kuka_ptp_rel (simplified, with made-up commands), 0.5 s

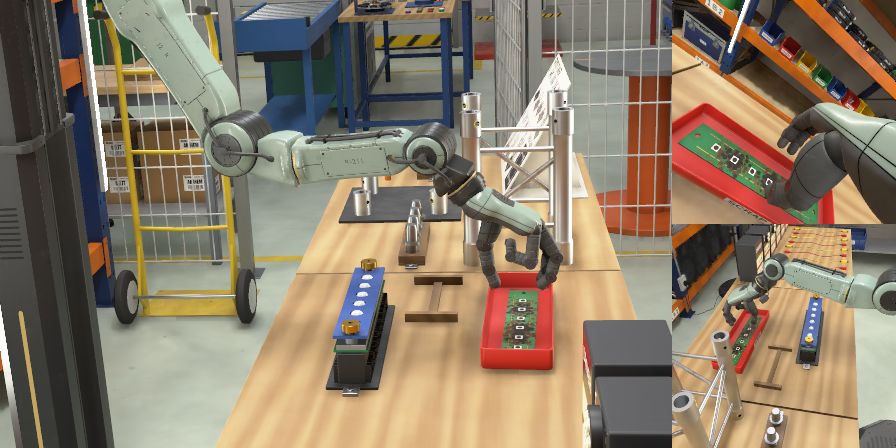R joints 18 26 71 7 -58 -13, 745 -168 88, 5 -2 -100, 99 -12 5, 57, tips 19 18 148, 31 94 150, 8 95 150, -13 51 72. Torso joints 741. Camera 616 -1909 736, -9 95 -30, 100 8 -6

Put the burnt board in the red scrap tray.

PTP_REL {A1 1.78, A2 -7.34, A3 22.08, A4 0.36, A5 -14.83, A6 0.25}
GRIP(57.4)
SET_ring({ring_x 0.0, ring_y -2.6, ring_z 5.9})
